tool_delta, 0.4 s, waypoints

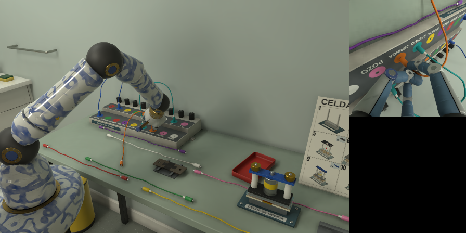R -125 555 1150, -21 68 70, -20 -73 65, 9, tips 0 22 117, 7 2 142, -7 3 142. Base. Camera 626, -2 41 91, 100 5 0

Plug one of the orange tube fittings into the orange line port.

R500496504501500500501t500500501i485494490m514494491 B500500500
